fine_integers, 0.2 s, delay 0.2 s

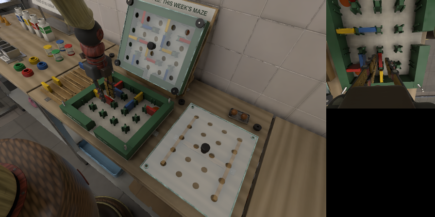R 457 218 925, 0 0 -100, -99 -13 0, 29. Base. Camera 220 -294 1453, 51 41 -76, 67 -74 5
45718,21814,92486,23603,-20713,-43,2924,0,0,0

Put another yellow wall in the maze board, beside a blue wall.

45736,21926,93499,23562,-20682,-79,3166,2,-5,1
